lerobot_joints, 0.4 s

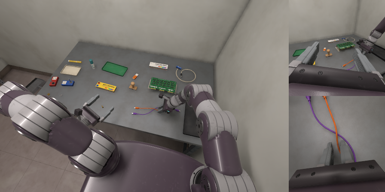R joints -14 79 22 57 -117 -33 -135, 487 27 22, -2 49 -87, 100 3 0, 22. L joints 76 45 45 109 -97 -83 150, 319 314 278, 92 -38 -7, -39 -90 -19, 94. Torso joints 861. Base. Camera 10 20 923, 52 13 -84, 25 -97 0
{"right_j1.pos": -13.7, "right_j2.pos": 78.7, "right_j3.pos": 21.6, "right_j4.pos": 56.8, "right_j5.pos": -117.0, "right_j6.pos": -32.9, "right_j7.pos": -135.1, "right_grip.pos": 23, "left_j1.pos": 76.2, "left_j2.pos": 44.6, "left_j3.pos": 45.5, "left_j4.pos": 108.9, "left_j5.pos": -96.8, "left_j6.pos": -83.4, "left_j7.pos": 150.1, "left_grip.pos": 100, "t1.pos": 861.0, "forward.pos": 0.0, "left.pos": 0.0, "turn_left.pos": 0.0}

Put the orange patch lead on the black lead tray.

{"right_j1.pos": -13.8, "right_j2.pos": 79.9, "right_j3.pos": 21.4, "right_j4.pos": 55.8, "right_j5.pos": -116.8, "right_j6.pos": -32.7, "right_j7.pos": -135.2, "right_grip.pos": 23, "left_j1.pos": 76.1, "left_j2.pos": 44.7, "left_j3.pos": 45.4, "left_j4.pos": 108.8, "left_j5.pos": -96.8, "left_j6.pos": -83.4, "left_j7.pos": 150.1, "left_grip.pos": 100, "t1.pos": 861.0, "forward.pos": 0.0, "left.pos": 0.0, "turn_left.pos": 0.0}
